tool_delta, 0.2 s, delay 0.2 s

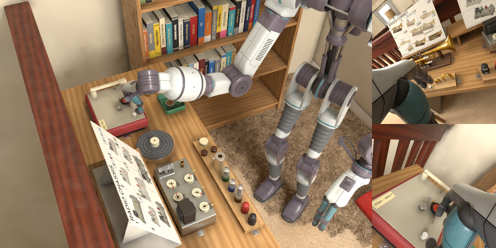R -234 1291 1240, -1 100 1, -57 -1 82, 33, tips 23 21 138, 23 95 139, 9 55 93. L 463 1193 679, 0 100 0, 68 0 73, 119, tips 21 14 152, 30 -130 154, 6 -130 154. Base. Camera 1404, 0 75 66, 100 0 0

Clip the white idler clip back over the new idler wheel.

R501495500500500500499t500500500i500500500m500500500 L501500499m500500500 B500500500
